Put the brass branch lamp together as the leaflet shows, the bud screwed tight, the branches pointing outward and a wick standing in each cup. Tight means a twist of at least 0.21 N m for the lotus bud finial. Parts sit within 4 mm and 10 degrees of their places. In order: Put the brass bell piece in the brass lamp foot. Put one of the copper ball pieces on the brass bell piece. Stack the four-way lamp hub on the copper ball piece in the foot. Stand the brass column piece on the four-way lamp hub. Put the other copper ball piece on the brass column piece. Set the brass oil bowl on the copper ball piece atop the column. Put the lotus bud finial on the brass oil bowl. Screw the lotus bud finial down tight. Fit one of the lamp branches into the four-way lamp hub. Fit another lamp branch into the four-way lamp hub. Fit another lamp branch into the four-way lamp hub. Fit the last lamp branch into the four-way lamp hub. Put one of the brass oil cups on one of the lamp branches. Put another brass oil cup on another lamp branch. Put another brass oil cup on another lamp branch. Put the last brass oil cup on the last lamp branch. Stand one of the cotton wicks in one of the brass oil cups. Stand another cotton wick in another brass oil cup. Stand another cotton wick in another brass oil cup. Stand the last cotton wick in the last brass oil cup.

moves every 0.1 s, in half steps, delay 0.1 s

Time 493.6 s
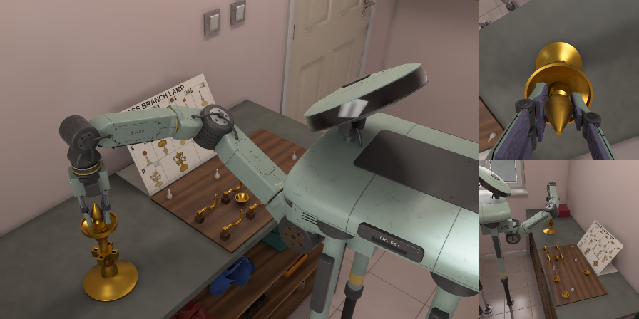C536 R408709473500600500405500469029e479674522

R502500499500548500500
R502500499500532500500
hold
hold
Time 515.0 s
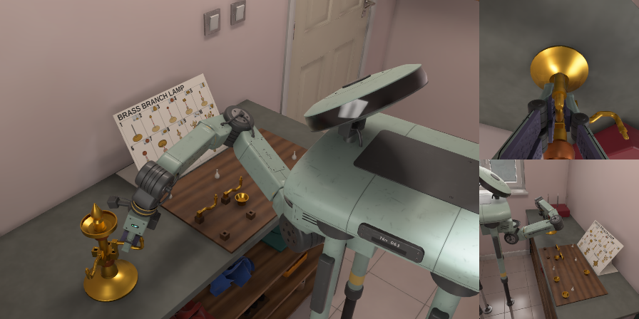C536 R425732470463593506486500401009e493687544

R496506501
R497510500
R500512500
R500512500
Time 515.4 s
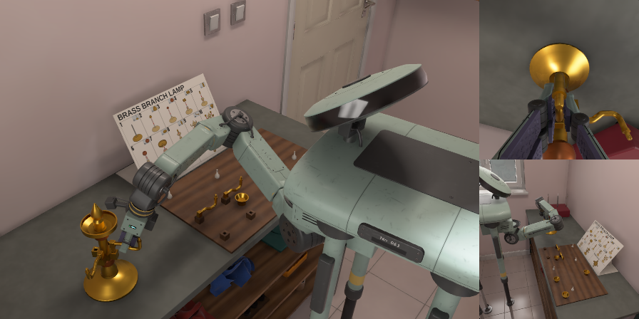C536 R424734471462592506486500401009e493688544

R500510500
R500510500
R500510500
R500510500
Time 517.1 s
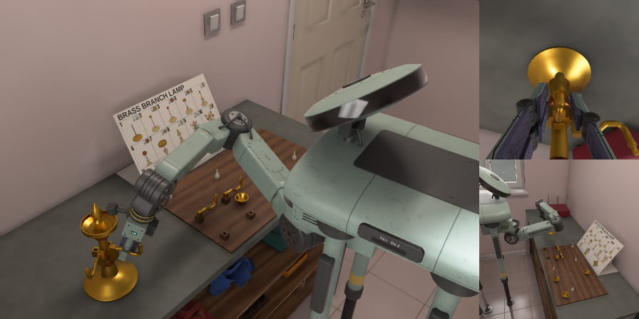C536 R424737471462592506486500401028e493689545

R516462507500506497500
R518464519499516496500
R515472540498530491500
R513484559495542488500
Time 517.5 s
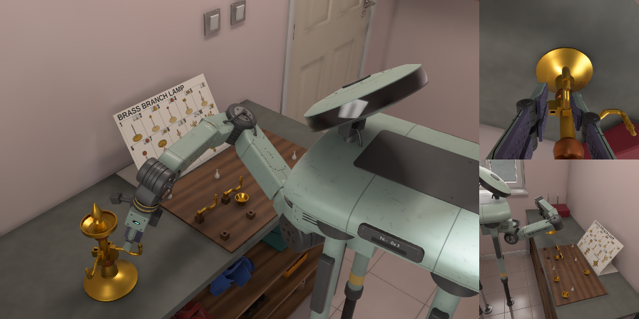C536 R428729475466594509474500403028e496685545

R515492576493554485500
R518500584491560484500
R526504580490562485500
R535508575488562486500e539506522
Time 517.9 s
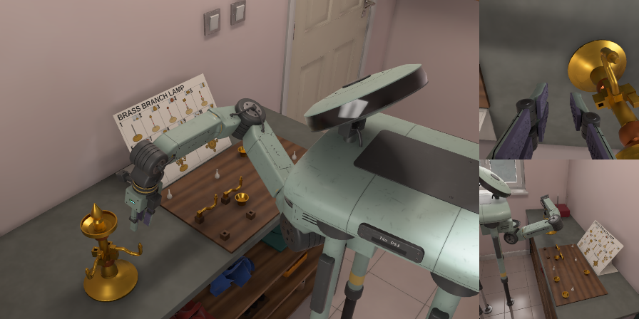C536 R432729492482597514436499423028e504683548

R543510573486564486500
R551512570484564487500
R554514564485562492500
R561516563484564493500
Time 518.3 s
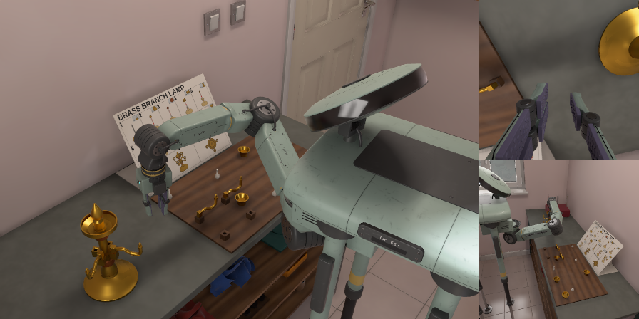C536 R442731507496600507407499462028e517685555

R562516561482562494500
R563516559482562497500
R562516558483562499500e598524517
R563516559482564500500e607530512
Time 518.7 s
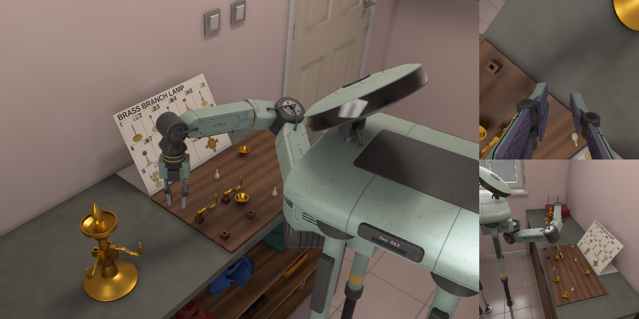C536 R456735521499600495400499509028e538689560

R564520561481562503500e613532504
R562522558484560506500e614532496
R555526553485556507500e606534489
R546530545488548507500e589534485
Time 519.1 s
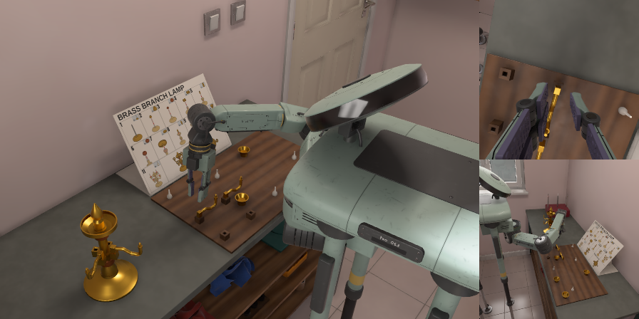C536 R469740533489598484415500552028e562697559

R533534533491532505500
R518530519497518503500
R508520506500508500500
hold
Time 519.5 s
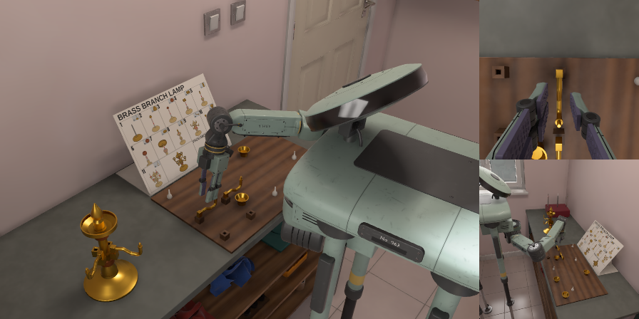C536 R474746538484597482425500566028e572701558

R500500500
hold
R500502500
R500514503
R500532503500498500500
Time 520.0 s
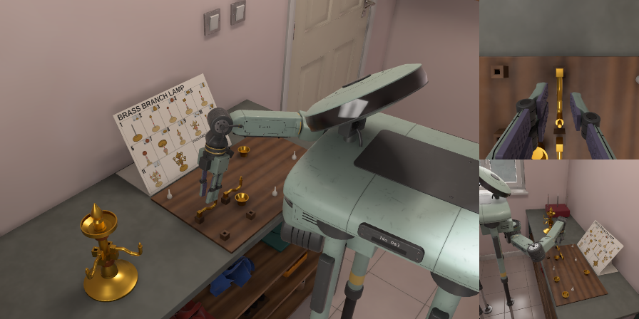C536 R474747538484597482425500566028e572702558

R500550503
R500558500
R500548500
R500534500
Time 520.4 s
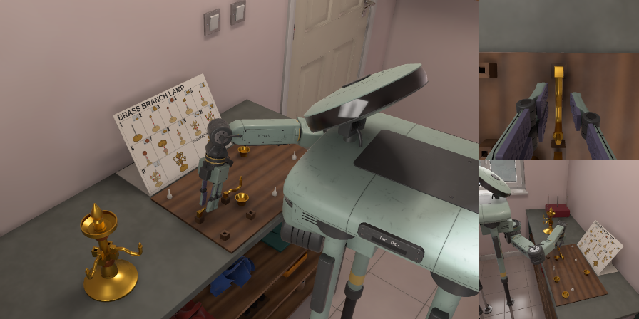C536 R473758539484597482424500565028e573707558

R500516500
hold
hold
R500500500500500500472
hold
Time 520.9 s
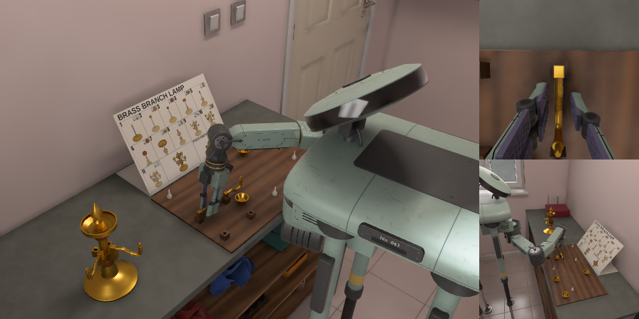C536 R473760539484597482424500565028e573708558

hold
hold
hold
hold
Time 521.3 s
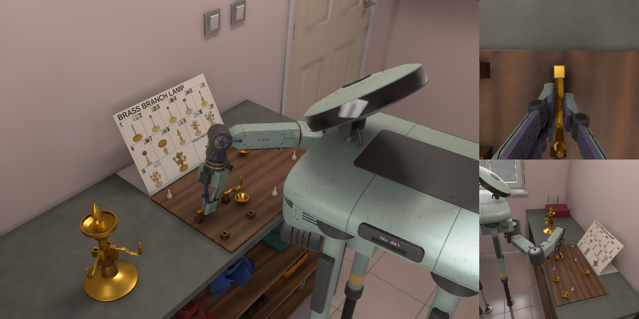C536 R473760539484597482424500565009e573708558

hold
hold
hold
hold
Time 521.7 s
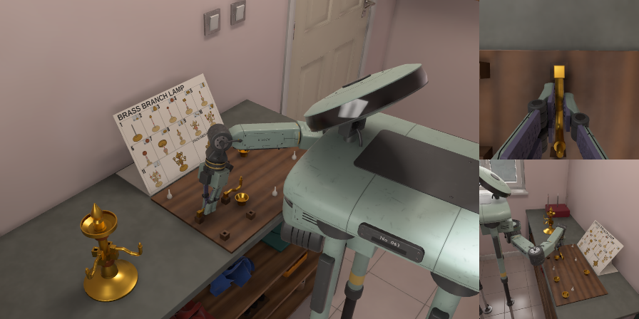C536 R473760539484597482424500565009e573708558

R500484500
R500468500
R495460497500496500500e488486502
R482458491500488500500e472486508
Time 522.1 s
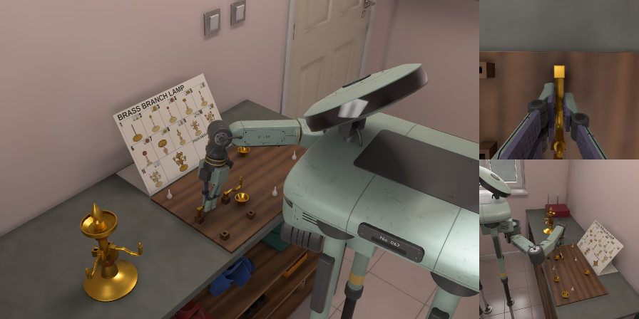C536 R473755538484597482424500565009e572706558

R456458479500472500500e436484517
R431460464500458500500e403486524
R409460454500446500500
R399462452502438499500
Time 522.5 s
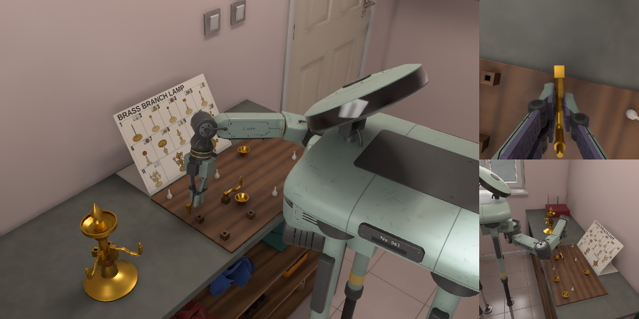C536 R459746531491597478408500539009e552702562

R394464448500436500500
R395468447501436502500
R394470446501436502500
R394470446501434502500
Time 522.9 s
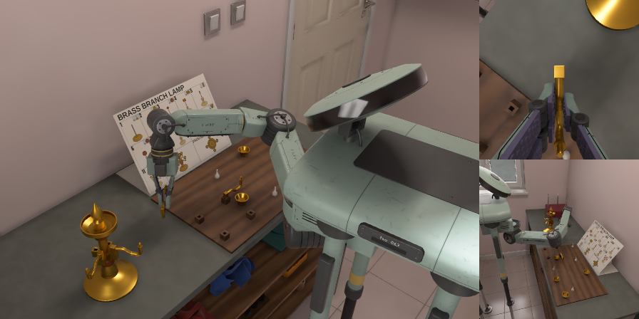C536 R436738519503597477400501491009e519698559

R397474446501436502500
R398476444503436503500e374470431
R399478439503436503500e379470419
R401478435503436503500
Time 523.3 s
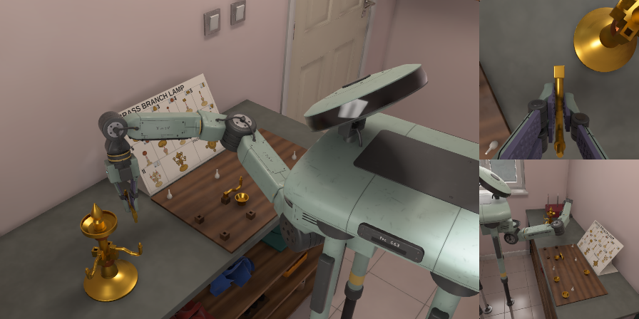C536 R414733506514597481417501444009e490693544

R405484434501436504500
R407490430500436503500
R411496423501436502500
R422500420503438503500
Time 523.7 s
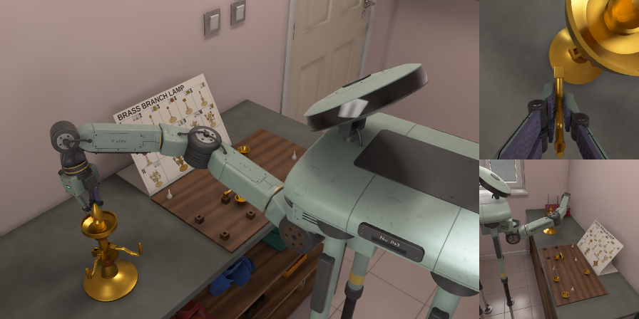C536 R394730490521597489453500412009e466693518

R442502428504446505500
R462506443503458503500
R486508465501474502500
R506508479500486503500
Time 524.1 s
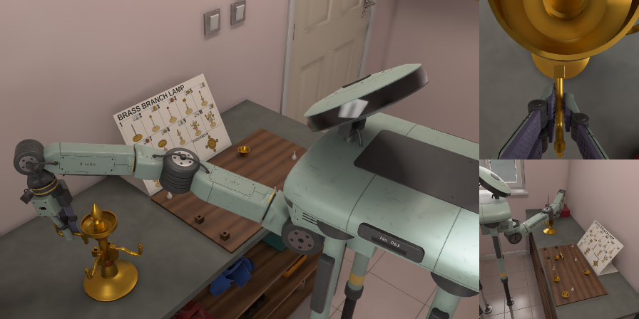C536 R386731477522597497484500401009e458693497

R509504492500494503500
hold
hold
hold
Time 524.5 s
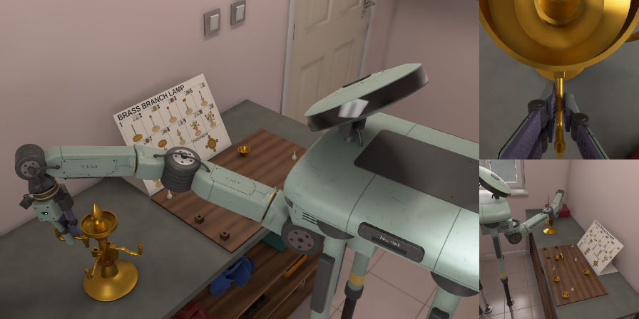C536 R387731476521598497486500401009e459693500

R501500502
R506500500
R510500499
R512498498
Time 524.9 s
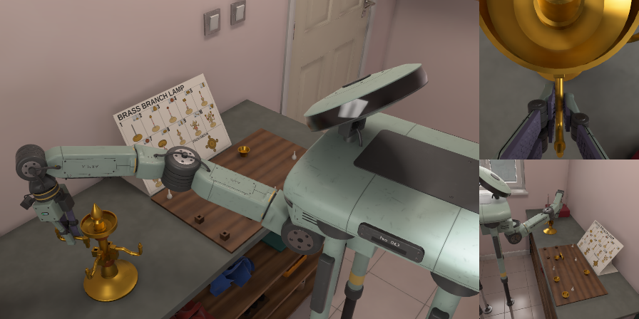C536 R388732476521598497486500401009e459693502

R512498498
R512500498e507488512
R510500499499502498500e509486511
R510500499
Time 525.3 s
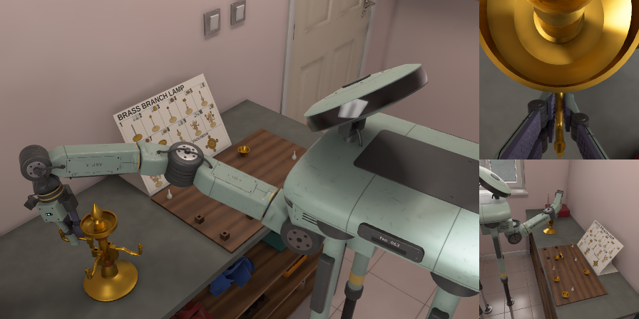C536 R390732475521598497486500401009e461692505

R512500498
R509504498
R504506499
R502510499
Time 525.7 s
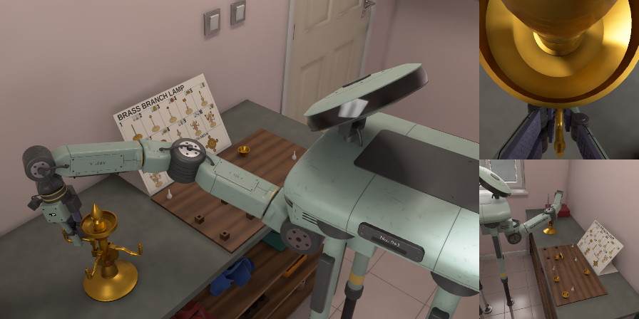C536 R392732475521598497485500401009e462692508

R500510500
R500510500
R500512500
R500512500
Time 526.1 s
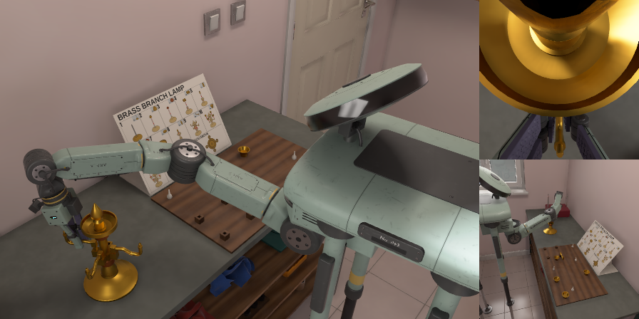C536 R392735475521598497485500401009e462693508

R500512500
R500510500
R500510500
hold
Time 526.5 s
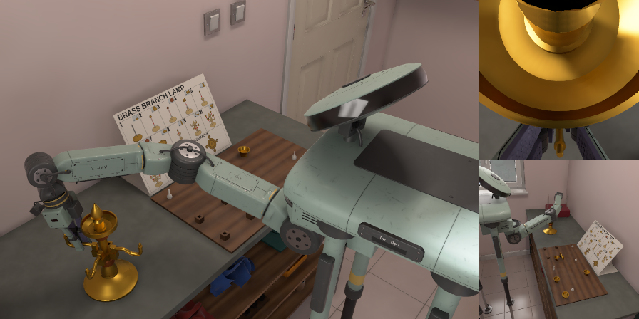C536 R392737475521598497485500401009e462694509

hold
R500502500501500502519
hold
hold
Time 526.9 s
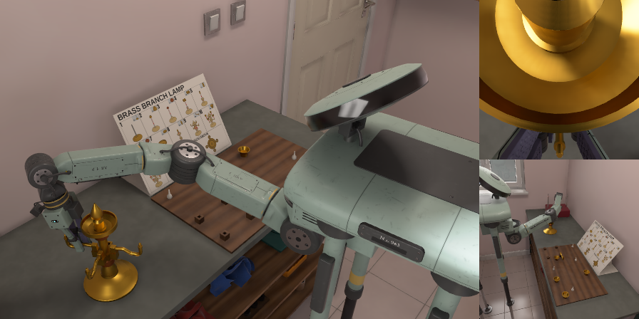C536 R392738475521598497485500401014e462694510

hold
hold
hold
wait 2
R497482500
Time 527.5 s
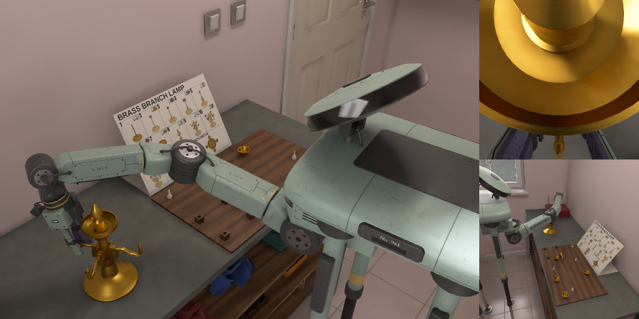C536 R392738475521598497485500401028e462694510

R494466502
R493458514500502500500
R496460532500502500532
R503470563501504502500
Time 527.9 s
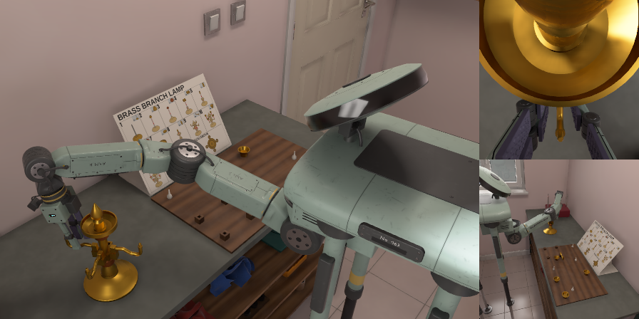C536 R391730477521598497485500401028e462690507

R515484589501506504500
R538500601501508504500
R562510602502510506500
R583516589501510507500
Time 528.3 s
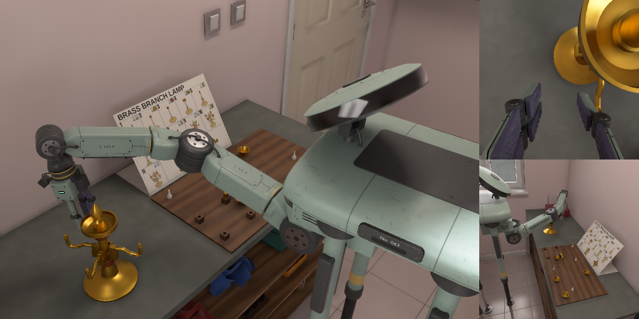C536 R396728496518598497480500402054e473688525

R601520580500510506500
R608524566501510504500
R614526561501510504500
R615526555500508503500
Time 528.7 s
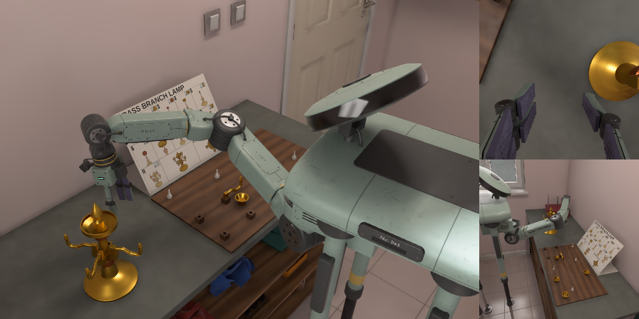C536 R418733513512599497472500404060e498688547

R617526555500508503500
R615526552501508502500
R619528554501510502500
R616526554500510503500
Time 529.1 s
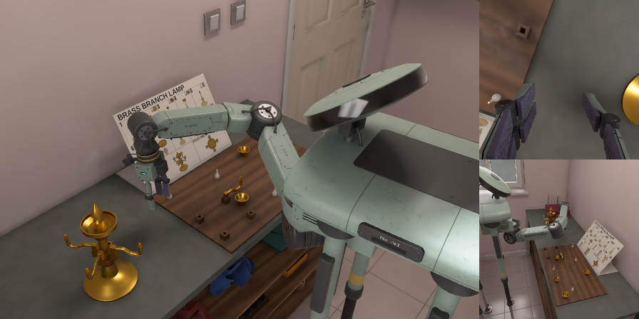C536 R443739526508600498466501406060e526691559

R617528555501510504500
R617528555503508503500
R616526554503508503500
R617528555500510503500e636542482
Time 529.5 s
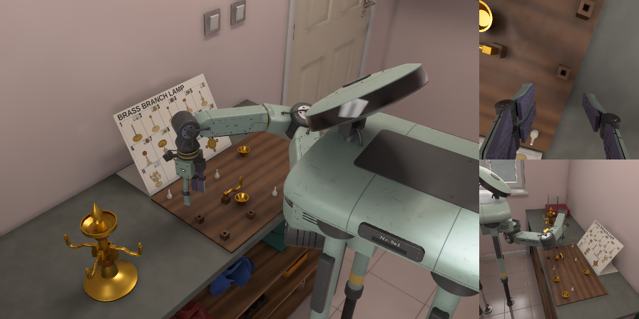C536 R469745538504600499460500408060e558696560

R613526554500508503500
R604524549503508503500
R591520543504508502500
R570516533
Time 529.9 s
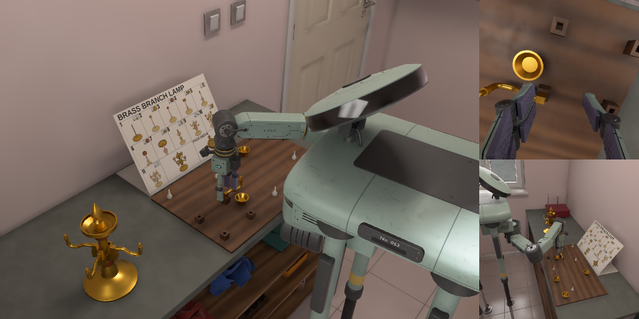C536 R493750549500600500454500411060e584704553

R544512521500502500500
R522506510500502500500
hold
hold
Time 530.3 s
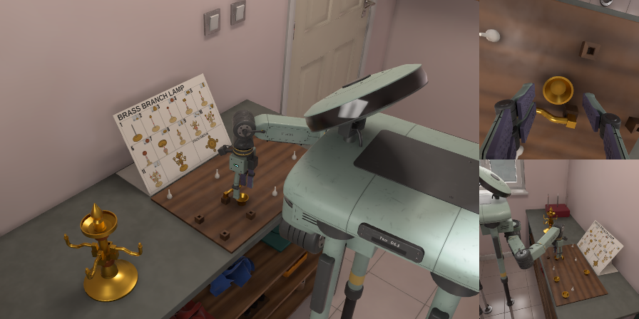C536 R501752553499600500452500412060e590706549

R498500501
hold
hold
R500518500
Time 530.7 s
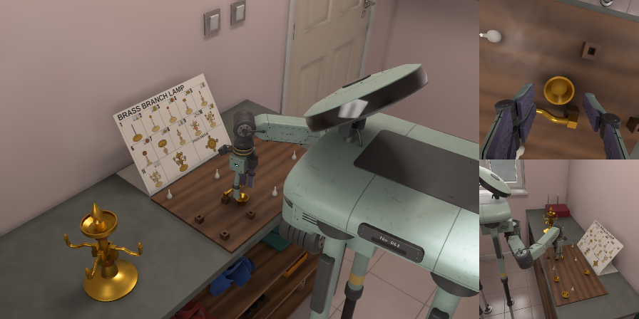C536 R501752553500600500452500412060e590706550

R500536500
R500540500
R498532501
R500518500
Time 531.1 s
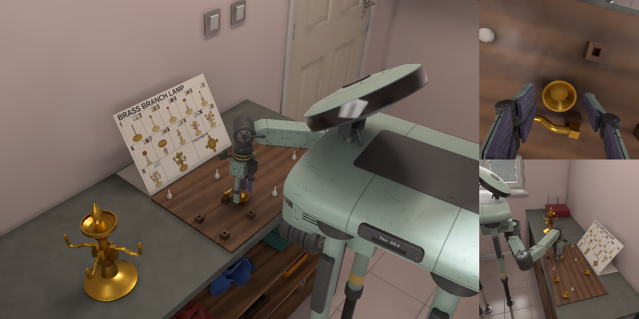C536 R501759553500600500452500412060e590710550

hold
R500500500
R498500501500500500477
hold
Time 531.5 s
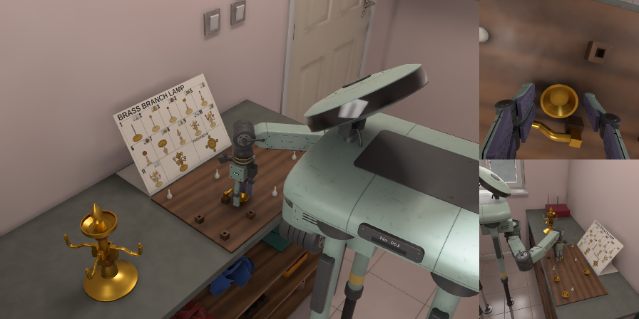C536 R501760553500600500452500412059e590710550

R500500500
hold
hold
hold
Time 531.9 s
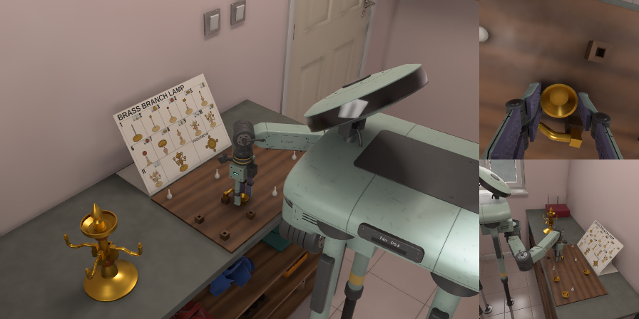C536 R501760553500600500452500412044e590710550

hold
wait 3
R503492497
R508486494
R515490487
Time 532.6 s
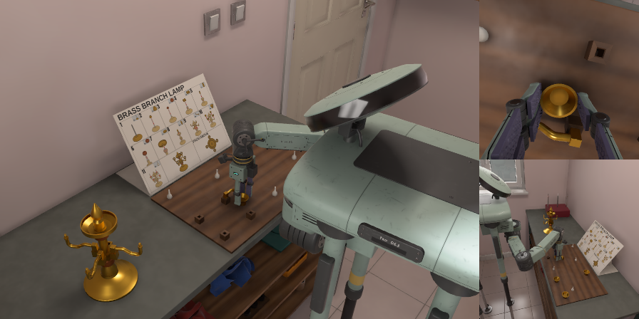C536 R501759553500600500452500412044e591710549

R518500485
R512508490
R505510496
hold
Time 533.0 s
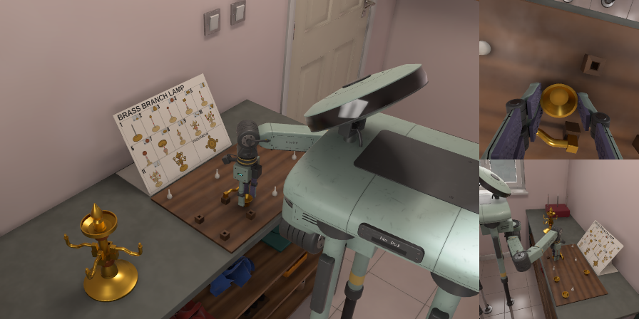C536 R504760551500600500452500412044e594710548

hold
hold
R500502500500500500516
hold
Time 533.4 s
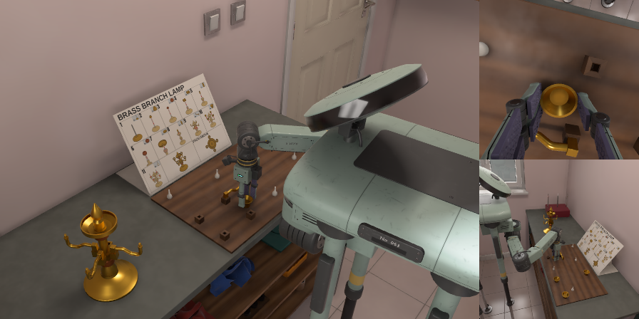C536 R504760551500600500452500412044e594710548

hold
hold
hold
hold
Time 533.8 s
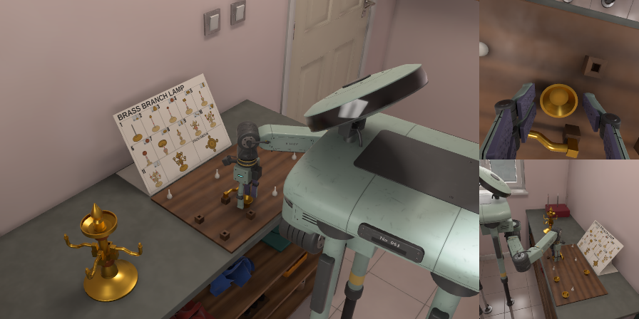C536 R504760551500600500452500412060e594710548

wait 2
R500484500
R500468500
R498450501501492502500
R497440505501482504468e500468494
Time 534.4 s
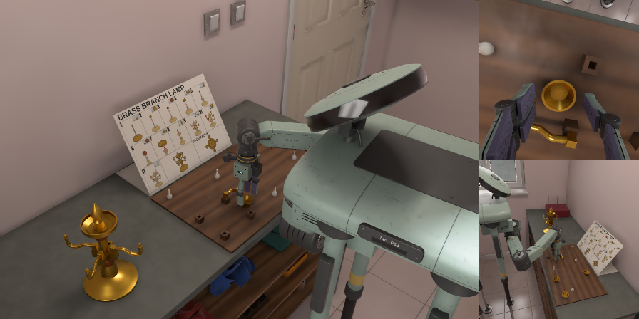C536 R504754551499600501454500411060e594707547

R492446509502470509500e505480493
R488458513505458512500
R486470517506448516500
R484478519503442519500
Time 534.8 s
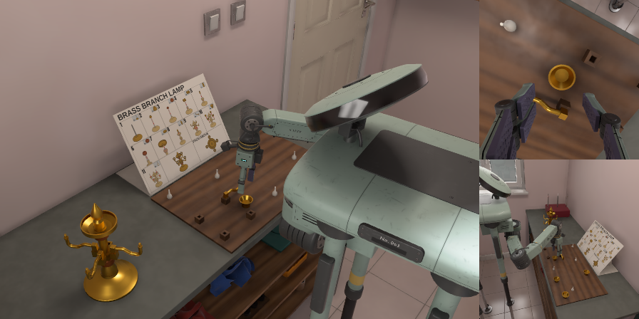C536 R502744553490599502483500401057e595707547

R484488519500442518500
R481492518500440518500
R483494517497440518500
R484496516494440518500
